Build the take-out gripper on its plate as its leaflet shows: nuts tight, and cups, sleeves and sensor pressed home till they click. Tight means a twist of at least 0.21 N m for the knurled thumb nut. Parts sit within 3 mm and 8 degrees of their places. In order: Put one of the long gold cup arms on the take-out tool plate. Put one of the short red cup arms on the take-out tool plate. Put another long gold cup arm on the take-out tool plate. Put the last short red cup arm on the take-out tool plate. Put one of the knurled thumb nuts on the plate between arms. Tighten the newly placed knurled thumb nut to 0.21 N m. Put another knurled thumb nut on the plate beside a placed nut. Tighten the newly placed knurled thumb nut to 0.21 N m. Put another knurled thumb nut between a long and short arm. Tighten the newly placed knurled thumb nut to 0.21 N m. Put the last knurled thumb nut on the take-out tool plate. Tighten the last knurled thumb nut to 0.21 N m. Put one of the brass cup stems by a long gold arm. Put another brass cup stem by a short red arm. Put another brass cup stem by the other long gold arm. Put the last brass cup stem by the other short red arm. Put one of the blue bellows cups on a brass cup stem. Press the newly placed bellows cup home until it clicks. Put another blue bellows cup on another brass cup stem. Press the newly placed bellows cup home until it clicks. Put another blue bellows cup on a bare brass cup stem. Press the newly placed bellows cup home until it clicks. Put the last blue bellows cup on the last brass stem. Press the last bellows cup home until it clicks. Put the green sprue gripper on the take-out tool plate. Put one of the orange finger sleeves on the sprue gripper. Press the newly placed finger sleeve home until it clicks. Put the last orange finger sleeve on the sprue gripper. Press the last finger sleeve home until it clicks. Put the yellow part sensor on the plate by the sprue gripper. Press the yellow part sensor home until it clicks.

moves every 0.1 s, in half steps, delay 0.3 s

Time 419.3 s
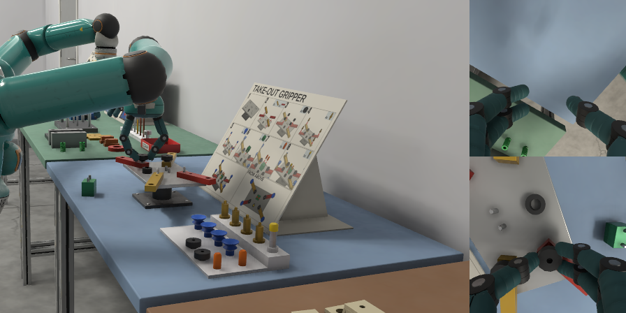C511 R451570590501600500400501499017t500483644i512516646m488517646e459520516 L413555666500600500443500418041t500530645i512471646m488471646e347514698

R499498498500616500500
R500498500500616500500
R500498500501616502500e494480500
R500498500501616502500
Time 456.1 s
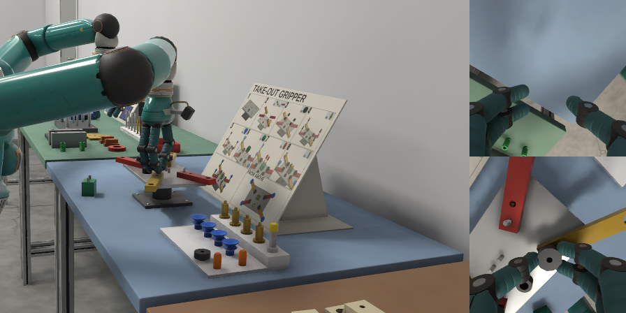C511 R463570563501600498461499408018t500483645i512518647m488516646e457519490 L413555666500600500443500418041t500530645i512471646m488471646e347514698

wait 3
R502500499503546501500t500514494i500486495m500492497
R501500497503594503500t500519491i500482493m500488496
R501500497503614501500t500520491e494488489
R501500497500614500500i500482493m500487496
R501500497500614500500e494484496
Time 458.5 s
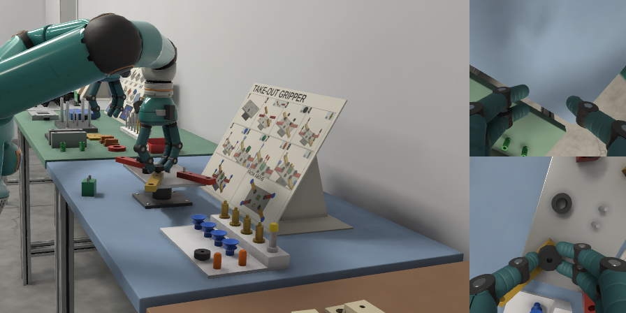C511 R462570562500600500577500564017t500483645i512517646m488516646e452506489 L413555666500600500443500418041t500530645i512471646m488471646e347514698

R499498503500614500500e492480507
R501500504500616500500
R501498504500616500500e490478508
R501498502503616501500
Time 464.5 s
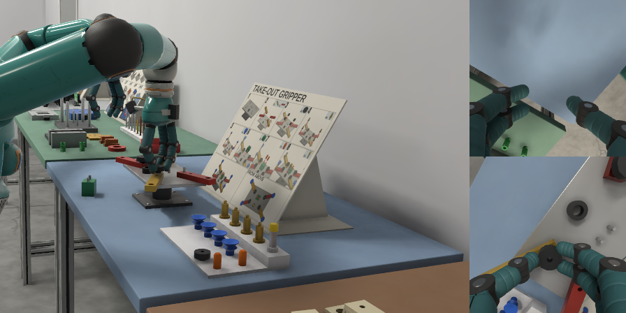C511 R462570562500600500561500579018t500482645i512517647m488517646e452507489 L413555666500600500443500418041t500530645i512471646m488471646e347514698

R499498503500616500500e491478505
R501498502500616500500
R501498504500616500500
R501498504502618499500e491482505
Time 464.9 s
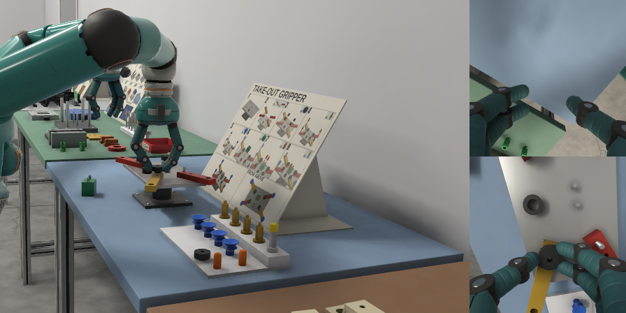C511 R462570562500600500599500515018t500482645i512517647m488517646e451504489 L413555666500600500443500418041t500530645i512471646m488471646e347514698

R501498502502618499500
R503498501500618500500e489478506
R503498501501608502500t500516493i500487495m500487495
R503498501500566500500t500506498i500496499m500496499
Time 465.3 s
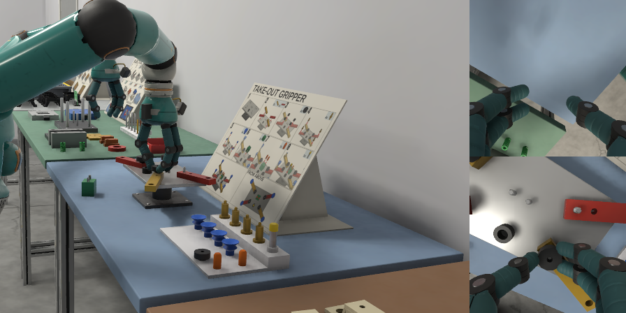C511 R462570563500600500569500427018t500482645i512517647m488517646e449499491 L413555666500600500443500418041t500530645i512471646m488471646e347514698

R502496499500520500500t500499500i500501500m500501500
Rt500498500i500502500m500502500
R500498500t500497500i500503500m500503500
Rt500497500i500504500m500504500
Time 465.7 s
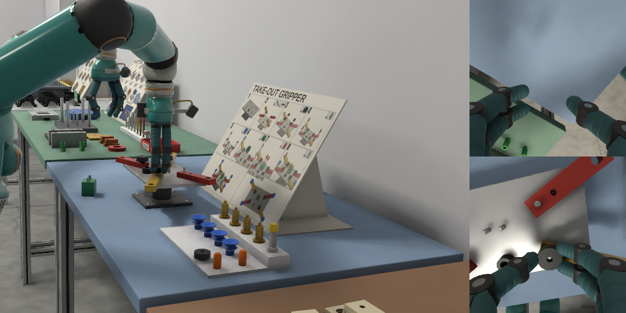C511 R462570563500600500525500403020t500481646i512518647m488518647e448497492 L413555666500600500443500418041t500530645i512471646m488471646e347514698

Rt500497500
hold
R500500500500492500500
R500502500500452500500
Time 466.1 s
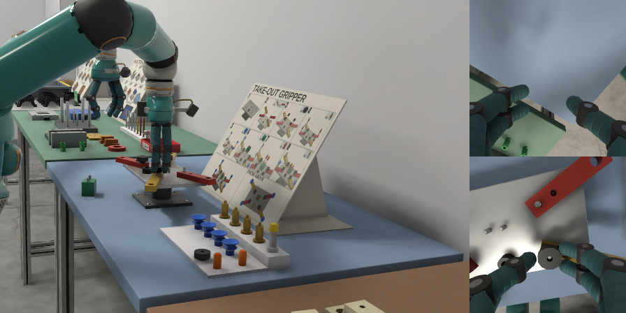C511 R462570563500600500526500403027t500478646i512522647m488521647e448497492 L413555666500600500443500418041t500530645i512471646m488471646e347514698

R499502498500410500500e506512494
R499502498500388500500
R497500499500384500500
R497502499500384500500e506516494
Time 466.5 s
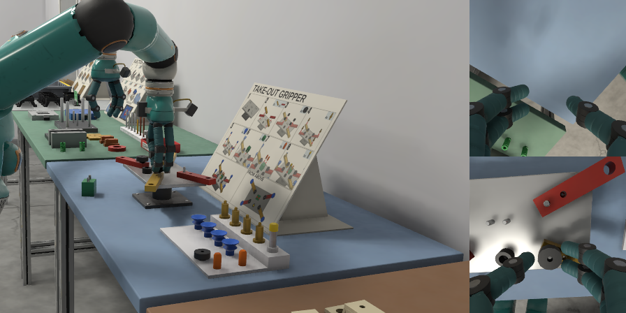C511 R462570563500600500548500412030t500476646i512523647m488523647e449498491 L413555666500600500443500418041t500530645i512471646m488471646e347514698

R499500498500384500500
R499500498499384498500
R501500497500382500500e506516494
R501500497500382500500
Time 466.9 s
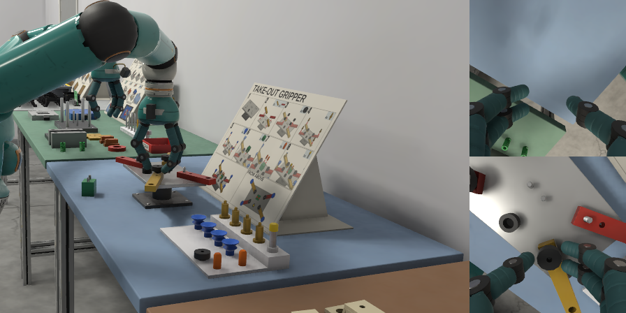C511 R462570562500600500598500478030t500476646i512523647m488523647e450501490 L413556666500600500443500418041t500530645i512471646m488471646e347514698

R501500497500384500500
R499500498500384500500e507518496
R502500499500384500500
R503500501501384497500e506514498
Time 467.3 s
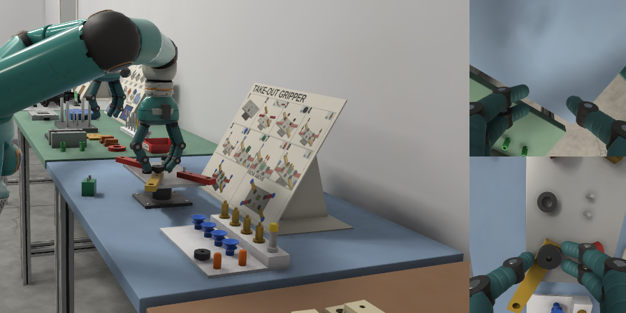C511 R462570562500600500573500568030t500476646i512523647m488523647e452506489 L413555666500600500443500418041t500530645i512471646m488471646e347514698

R502500499499384498500
R502500499500384500500
R503502501500382500500e504512501
R503500501499384498500
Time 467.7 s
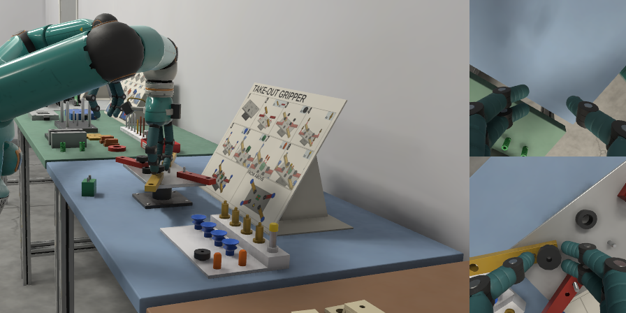C511 R463570562500600500497500600030t500476646i512523647m488523647e454510488 L413555666500600500443500418041t500530645i512471646m488471646e347514698

R501498502499384498500
R501500502500384500500
R501502502500384500500e504512501
R501502502500384500500
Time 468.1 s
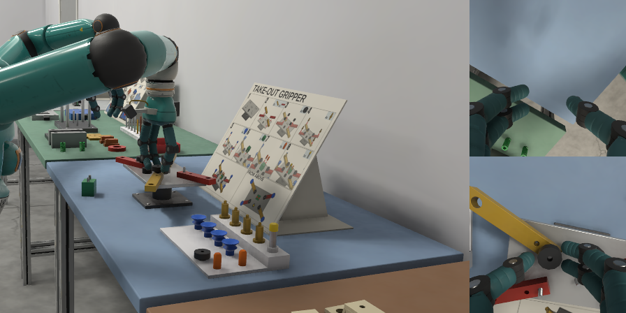C511 R463570562500600500429500571030t500476646i512523647m488523647e454512488 L413555666500600500443500418041t500530645i512471646m488471646e347514698

R499500503499384498500
R498500501499384498500e504514501
R498500501500382500500t500505500i500494500m500495500
R500498500500382500500m500494500e503508501
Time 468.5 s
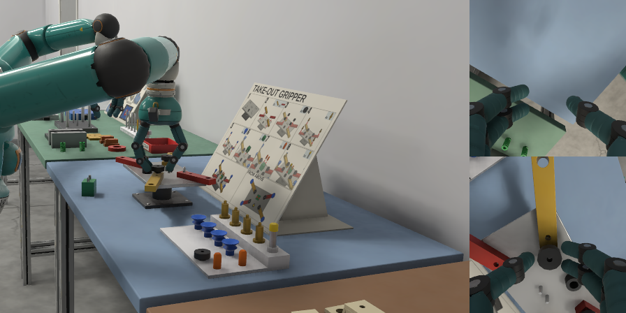C511 R463570562500600500400500493030t500476646i512523647m488523647e456515489 L413555666500600500443500418041t500530645i512471646m488471646e347514698

R501500502502392499500t500505500i500493500
R499500503502434499500t500501500i500493500m500494500
R498502501500488500500t500505498i500496498m500496498
R500502500500548500500t500513495i500490496m500490496
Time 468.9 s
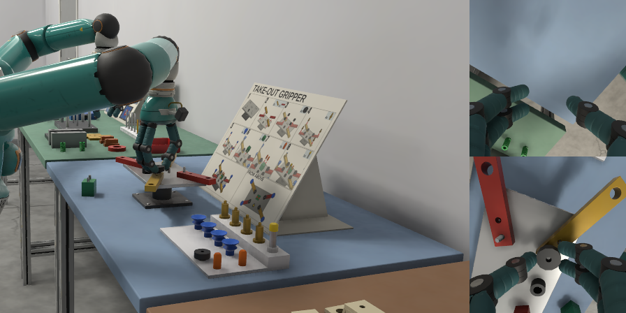C511 R463570563500600500440500420022t500480646i512519647m488519647e457518489 L413555666500600500443500418041t500530645i512471646m488471646e347514698

R502500499500592500500t500521491i500485493m500486494e496486499
R502500499500614500500t500522490i500484493m500484493
R500498500500618500500t500519492i500486495m500485495
R499498498501616502500t500520491i500485494m500483494e495486497
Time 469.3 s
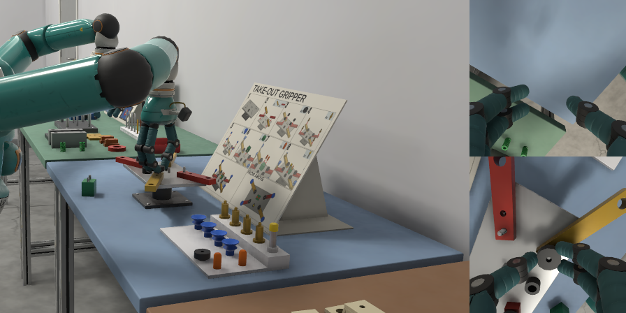C511 R463570563500600500436500423019t500481645i512516647m488518647e457519489 L413555666500600500443500418041t500530645i512471646m488471646e347514698

R499498498501616502500
R499498498500616500500m500483493e494482502
R500498500498618501500t500518492i500487495m500485494
R500498500501618502500t500520491i500485494m500483493e494482500
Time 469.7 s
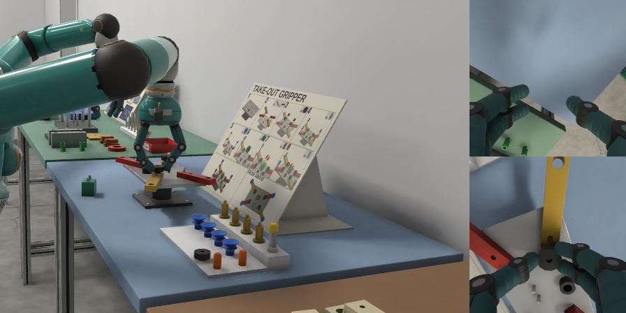C511 R463570562500600500400500498018t500482645i512516646m488518647e456516488 L413555666500600500443500418041t500530645i512471646m488471646e347514698

R499498498501618502500
R499498498500616500500
R498498501500616500500e494482500
R498498501500618500500
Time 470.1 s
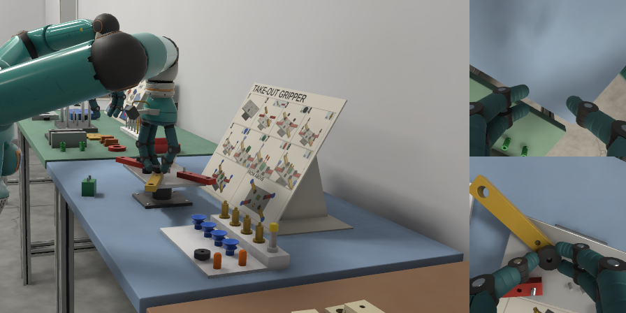C511 R463570562500600500434500575018t500482645i512516646m488517646e455513488 L413555666500600500443500418041t500530645i512471646m488471646e347514698

R498498501501616502500e492480501
R498498501501616502500
R500498500500618500500
R498498501500618500500e492482503
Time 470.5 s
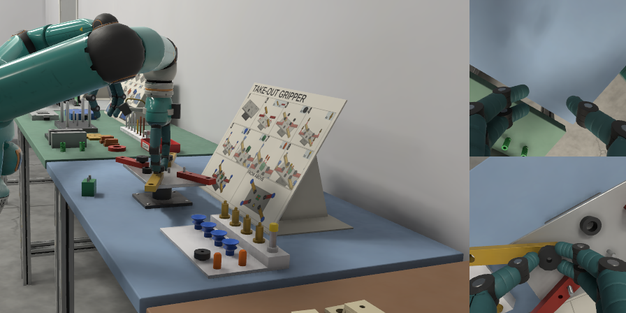C511 R462570562500600500513500599018t500482645i512516646m488517646e454509488 L413555666500600500443500418041t500530645i512471646m488471646e347514698

R498498501500616500500
R500498500501616502500e493482504
R501498502501616502500
R501498502500618500500t500515494i500490496m500488495e491478505
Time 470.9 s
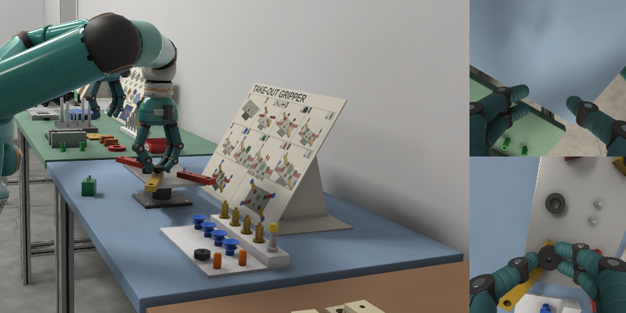C511 R462570562500600500589500545018t500482645i512516646m488517646e452505489 L413555666500600500443500418041t500530645i512471646m488471646e347514698

R501498502500618500500t500516493i500489496m500486495
R501498502500616500500t500518492i500487495m500485494
R501498502501616502500t500520491i500485494m500483493e489478506
R500498500500616500500
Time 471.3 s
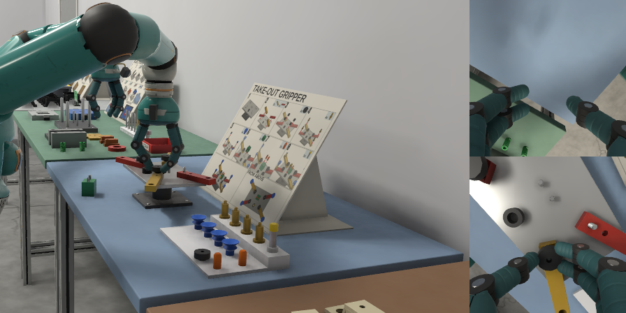C511 R462570563500600500592500462018t500482645i512516646m488518646e450501490 L413555666500600500443500418041t500530645i512471646m488471646e347514698

R500496500500610500500t500513495i500490497m500488496
R500496500500566500500t500505498i500497499m500496499
R500496500500520500500t500499500i500501500m500501500
Rt500498500i500502500m500502500
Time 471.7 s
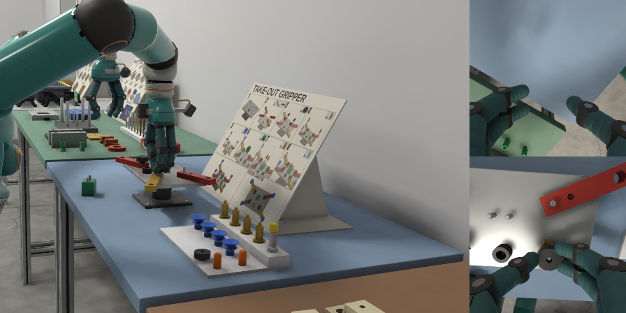C511 R463570563500600500542500409018t500482645i512516646m488518646e449498491 L413555666500600500443500418041t500530645i512471646m488471646e347514698

Rt500497500i500503500m500503500
Rt500497500i500503500m500503500
hold
Ri500503500
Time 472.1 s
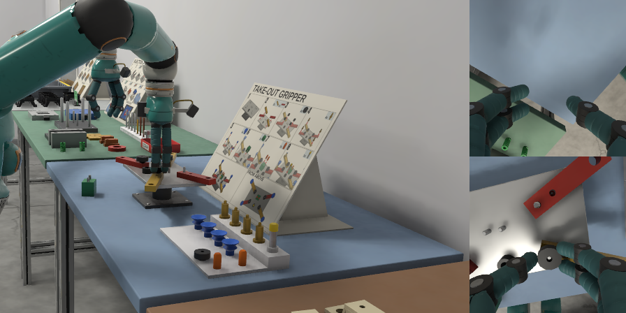C511 R463570563500600500525500403023t500480645i512518647m488520647e448497491 L413555666500600500443500418041t500530645i512471646m488471646e347514698

R500502500500492500500t500499500
R498502501500452500500t500499500
R497502499500408500500e507514496
R499500498500388500500
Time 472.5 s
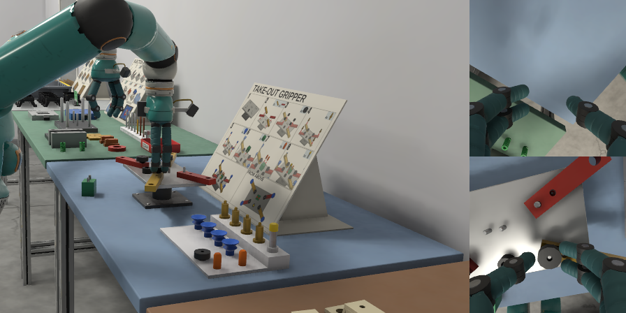C511 R463570563500600500526500403028t500477645i512521647m488522647e448497491 L413555666500600500443500418041t500530645i512471646m488471646e347514698

R499500498500384500500e506514494
R499500498500384500500
R499500498502382499500
R499500498500384500500e508520493
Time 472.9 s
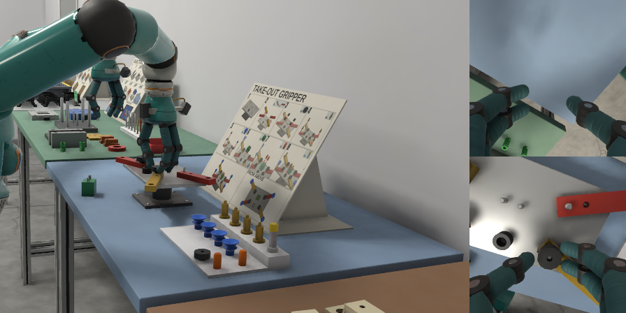C511 R462570563500600500579500439029t500476645i512522647m488523647e449500491 L413555666500600500443500418041t500530645i512471646m488471646e347514698

R499500498499384498500
R500500500499382498500e505512496
R501500497500382500500
R501500497500384500500
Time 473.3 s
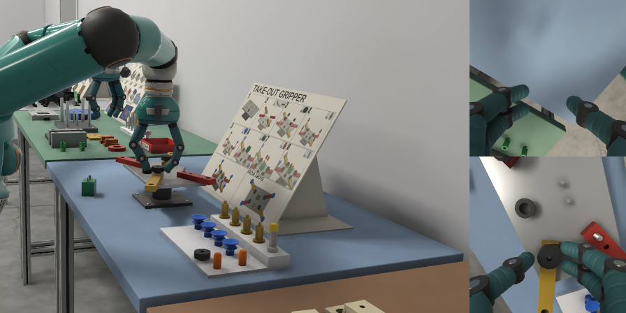C511 R462570562500600500595500531029t500476645i512522647m488523647e452505489 L413555666500600500443500418041t500530645i512471646m488471646e347514698

R502502499500384500500e506514498
R502500499499384498500
R502500499499382498500
R502500499500382500500
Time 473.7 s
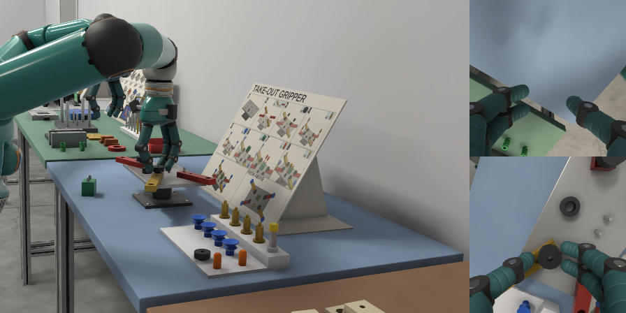C511 R462570562500600500549500587029t500476645i512522647m488523647e453507488 L413555666500600500443500418041t500530645i512471646m488471646e347514698

R503500501500384500500e505512503
R501500502500384500500
R501500502499384498500
R501500502499384498500e504512501
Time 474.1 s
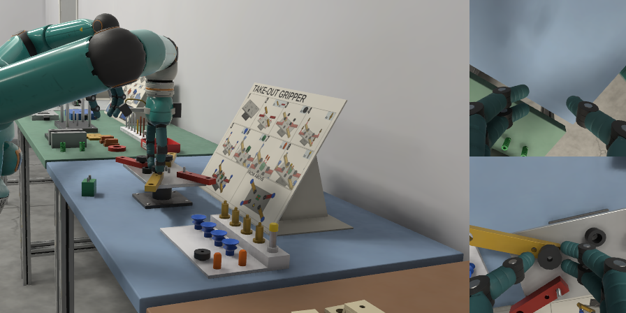C511 R463570562500600500455500589029t500476645i512522647m488523647e454512488 L413555666500600500443500418041t500530645i512471646m488471646e347514698

R501500502500384500500
R501500502500382500500
R501500502500382500500e504512501
R499500503502384499500
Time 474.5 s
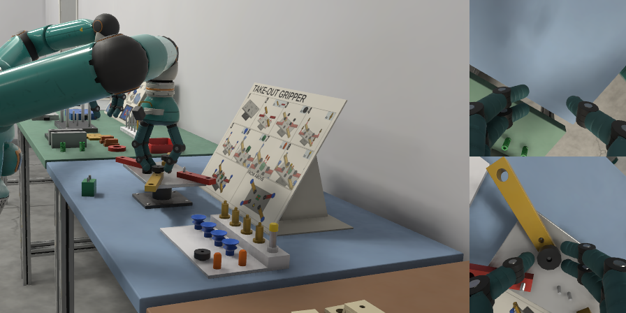C511 R463570562500600500406500535029t500476645i512522647m488523647e455514488 L413555666500600500443500418041t500530645i512471646m488471646e347514698

R499500503501384497500t500504500i500495500m500495500
R498502501499384498500t500505500i500494500m500494500e506516504
R500500500499392498500t500505500
R500500500500434500500t500505500i500494500m500494500
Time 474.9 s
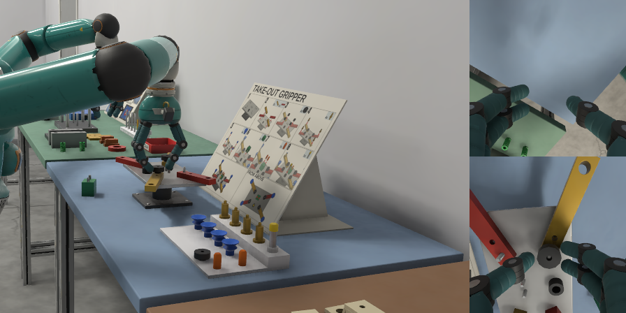C511 R463570563500600501412500452029t500476645i512522647m488523647e456517489 L413555666500600500443500418041t500530645i512471646m488471646e347514698

R500500500500488500500t500504499i500496499m500496499
R500500500500548500500t500512495i500490496m500490496e497490497
R502502499500592500500t500518492i500486494m500485494
R502500499501612502500t500515494i500489495m500488495e494484496
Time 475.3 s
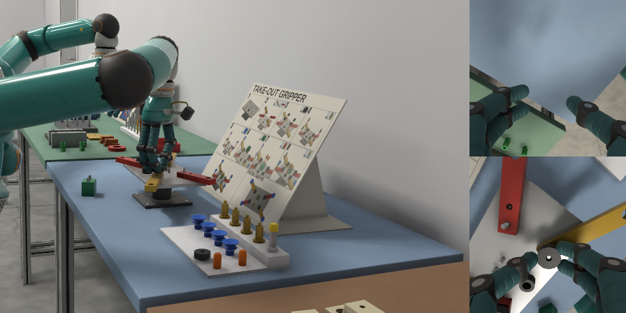C511 R463570563500600500456500410020t500480646i512517648m488518648e457520489 L413555666500600500443500418041t500530645i512471646m488471646e347514698

R502500499501616502500t500516493i500488495m500487495
R501500497500618500500t500518493i500486495m500485495
R499498498500618500500t500520491i500484494m500484493e493480498
R499498498501618502500t500521491m500483493
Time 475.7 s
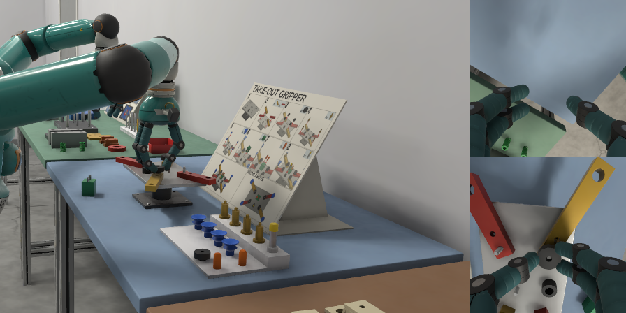C511 R463570563500600500410500457017t500482645i512516646m488517647e456518489 L413556666500600500443500418041t500530645i512471646m488471646e347514698

R499498498501616502500
R499498498499616503500e494482502
R497498499498616501500
R497498499500616500500
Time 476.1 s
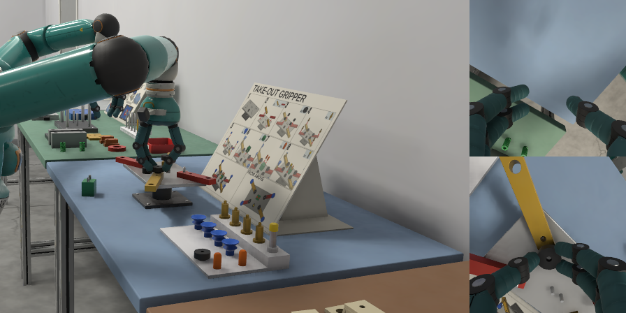C511 R463570562500600501408500540017t500482645i512516646m488516646e455514488 L413555666500600500443500418041t500530645i512471646m488471646e347514698

R497498499500618500500e492482496
R497498499501618502500
R498498501501616502500
R498498501500616500500e494484500
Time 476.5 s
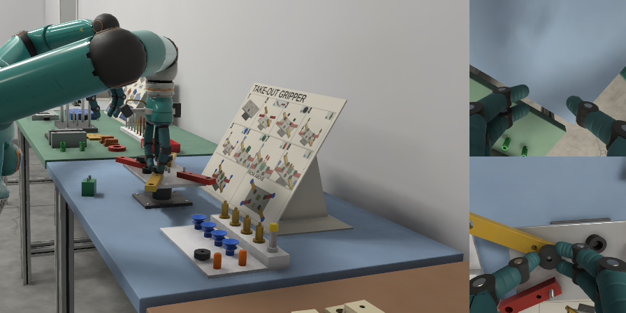C511 R463570562500600500471500596017t500483645i512516647m488516646e454511488 L413555666500600500443500418041t500530645i512471646m488471646e347514698

R498498501500616500500
R498498501500618500500e492480503
R499498503501616502500
R499498503501616502500
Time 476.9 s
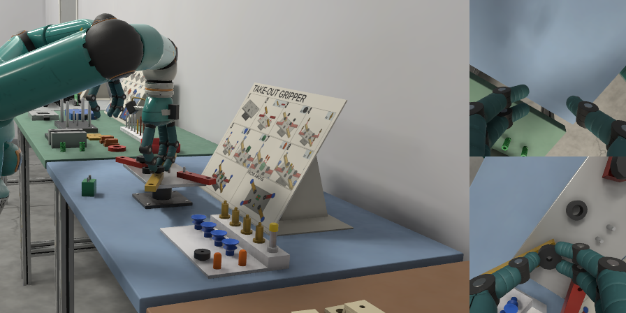C511 R462570562500600500553500585017t500483645i512516647m488516647e453508488 L413555666500600500443500418041t500530645i512471646m488471646e347514698

R499498503500616500500e491480505
R499498503500618500500
R499498503500616500500
R501498502500616500500e489476506
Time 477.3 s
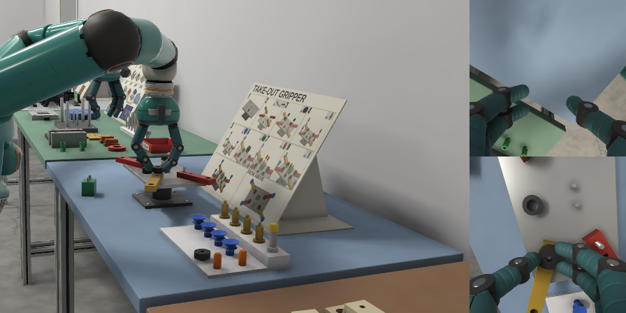C511 R462570562500600500599500515017t500483645i512516647m488516646e452505489 L413555666500600500443500418041t500530645i512471646m488471646e347514698

R501498502500616500500
R501498502500618500500
R503498501503608501500t500515493i500487495m500487495
R501496502503566501500t500505498i500496499m500495499e492486503
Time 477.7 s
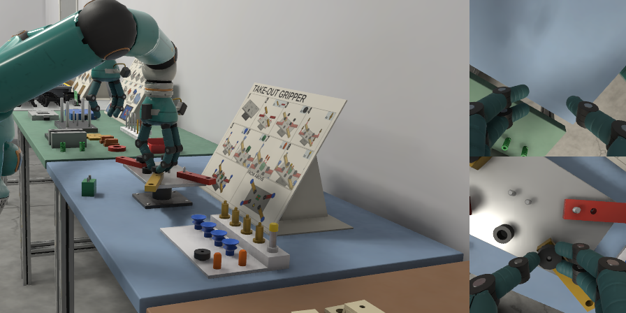C511 R462570563500600500576500435017t500483645i512516647m488516646e450500490 L413555666500600500443500418041t500530645i512471646m488471646e347514698

R501496502500522500500t500499500i500501500m500501500
Rt500498500i500502500m500502500
R500498500500498500500t500497500i500503500m500503500
Rt500496500i500504500m500503500
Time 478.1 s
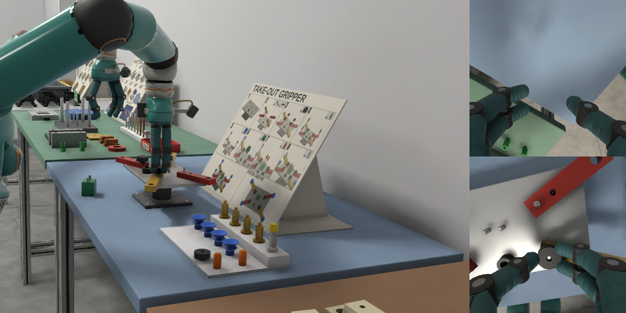C511 R462570563500600500525500403018t500482645i512517647m488517647e448497491 L413555666500600500443500418041t500530645i512471646m488471646e347514698

Ri500505499m500504499
R500500500t500497500
R500500500500492500500i500502499m500502499
R500502500500452500500
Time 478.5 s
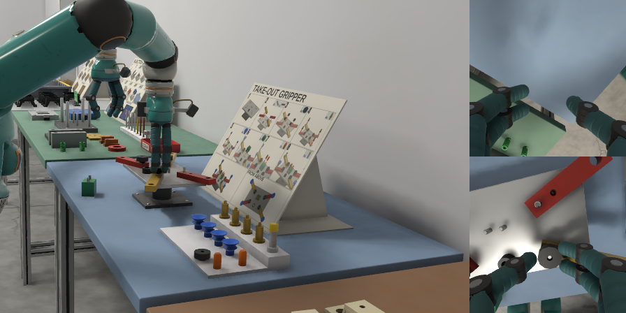C511 R462570563500600500525500403026t500478645i512521647m488521647e448497491 L413555666500600500443500418041t500530645i512471646m488471646e347514698

R499502498499410498500
R499502498499388498500e509518495
R497502499500384500500
R497500499500384500500
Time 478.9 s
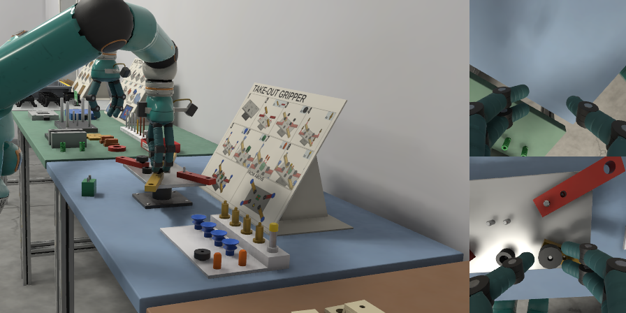C511 R462570563500600500547500412030t500476645i512523646m488523646e448498491 L413555666500600500443500418041t500530645i512471646m488471646e347514698

R499500498499384498500e507516496
R501500497499382498500
R499500498500382500500e505514496
R499502498498384501500
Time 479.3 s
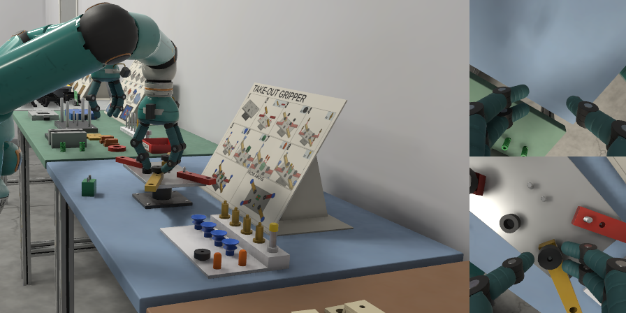C511 R462570563500600500597500477030t500476645i512523646m488523646e451502490 L413555666500600500443500418041t500530645i512471646m488471646e347514698

R501500497499384498500
R502500499500384500500e507516496
R501500497500384500500
R502500499500382500500
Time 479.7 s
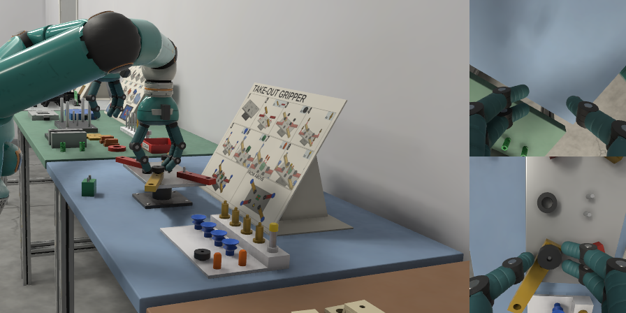C511 R462570562500600500581500559030t500476645i512523646m488523646e452505489 L413555666500600500443500418041t500530645i512471646m488471646e347514698

R502502499499384498500e506516498
R503500501499384498500
R503498501499384498500e504512501
R503500501500382500500
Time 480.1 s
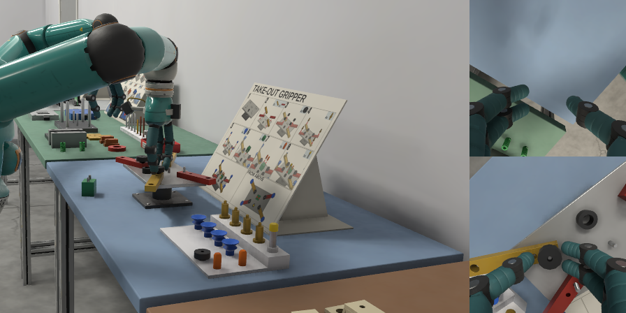C511 R463570562500600500508500600030t500476645i512523646m488523646e454510488 L413555666500600500443500418041t500530645i512471646m488471646e347514698

R501500502500382500500e504512501
R501500502500384500500
R501500502499384498500
R501502502499384498500e505512503
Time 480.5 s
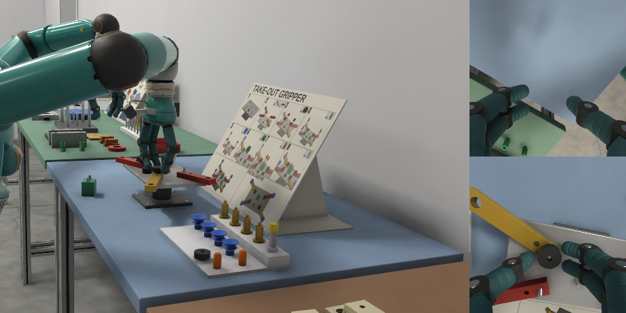C511 R463570562500600500429500571030t500476645i512523646m488523646e455513488 L413555666500600500443500418041t500530645i512471646m488471646e347514698

R498500501500382500500
R498500501500384500500
R501502502500384500500t500504500i500497500m500497500e504514501
R501500502499384498500t500510500i500490500m500490500
